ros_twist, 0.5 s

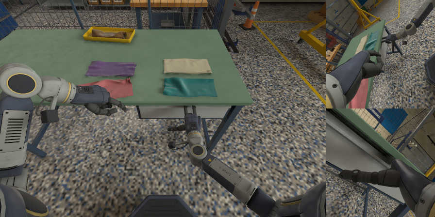R 534 -121 734, 67 0 -75, 75 0 67, 72, tips 107 0 79, 27 141 100, 5 33 82, -16 143 100, -26 56 111. L 400 195 963, 2 -5 -100, -50 86 -6, 0, tips 33 -78 95, 28 -110 121, 6 -40 64, -10 -38 59, -22 -37 54. Base. Head 0 52. Camera 108 1 1374, 61 0 -79, 0 -100 0

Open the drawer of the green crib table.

right_twist: {linear: {x: -0.011, y: -0.001, z: 0.003}, angular: {x: -0.01, y: 0.05, z: -0.01}}
right_gripper: {position: 0.058}
right_thumb: {thumb_x: 0.000, thumb_y: 0.000, thumb_z: 0.000}
right_index: {index_x: 0.000, index_y: 0.000, index_z: 0.000}
right_middle: {middle_x: 0.000, middle_y: 0.000, middle_z: 0.000}
right_ring: {ring_x: 0.000, ring_y: 0.000, ring_z: 0.000}
right_little: {little_x: 0.000, little_y: -0.005, little_z: -0.001}
left_twist: {linear: {x: 0.000, y: 0.000, z: 0.000}, angular: {x: 0.00, y: 0.00, z: 0.00}}
left_gripper: {position: 0.000}
left_thumb: {thumb_x: 0.000, thumb_y: 0.000, thumb_z: 0.000}
left_index: {index_x: 0.000, index_y: 0.000, index_z: 0.000}
left_middle: {middle_x: 0.000, middle_y: 0.000, middle_z: 0.000}
left_ring: {ring_x: 0.000, ring_y: 0.000, ring_z: 0.000}
left_little: {little_x: 0.000, little_y: 0.000, little_z: 0.000}
cmd_vel: {linear: {x: 0.000, y: 0.000}, angular: {z: 0.000}}
head: {pan: 0.00, tilt: 0.00}
